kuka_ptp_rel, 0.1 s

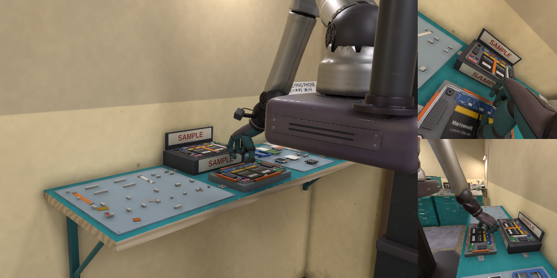R joints 43 59 15 111 -14 -22 -15, 492 -186 38, 0 1 -100, 99 -15 0, 26, tips 16 18 106, 16 75 107, 6 44 74, -10 40 66, -22 39 59. Torso joints 827. Base. Camera -255 677 355, 70 -68 -21, -69 -72 3

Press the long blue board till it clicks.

PTP_REL {A1 -5.01, A2 -0.32, A3 -3.12, A4 0.34, A5 9.32, A6 -1.18, A7 1.54}
